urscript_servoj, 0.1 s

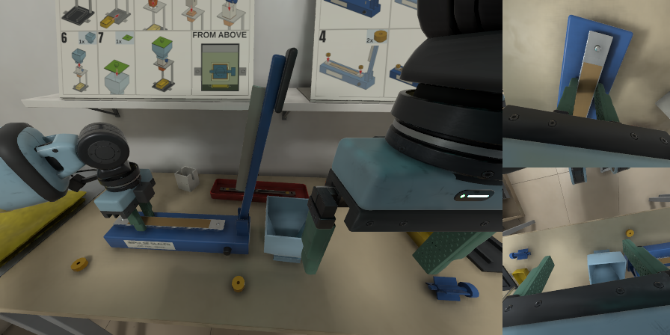R joints 156 35 -76 122 -53 101 -86, 346 -120 988, 0 0 -100, 0 100 0, 110. L joints 135 51 -92 104 95 -92 -40, 535 268 814, 1 0 -100, 100 -5 1, 27. Torso joints 237. Base. Camera 254 0 1156, 84 0 -54, 0 -100 0
servoj([2.7188, 0.6078, -1.3228, 2.1365, -0.9268, 1.7675, -1.4943]) # right
rq_move(0) # right
servoj([2.3589, 0.8960, -1.6087, 1.8117, 1.6632, -1.6111, -0.7053]) # left
rq_move(192) # left
set_torso([0.237])
set_base([0.000, 0.000, 0.0000])

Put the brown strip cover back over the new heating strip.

rq_move(162) # left
set_base([0.000, 0.000, -0.0001])
